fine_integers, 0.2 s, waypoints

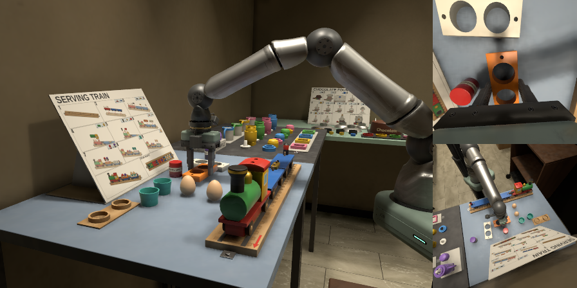R 624 -227 29, 0 1 -100, -85 53 0, 55. Camera 742 759 318, -16 -97 -20, -99 16 1
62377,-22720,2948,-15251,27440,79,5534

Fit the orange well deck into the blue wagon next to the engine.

60911,-21079,6141,-15309,27404,71,4580
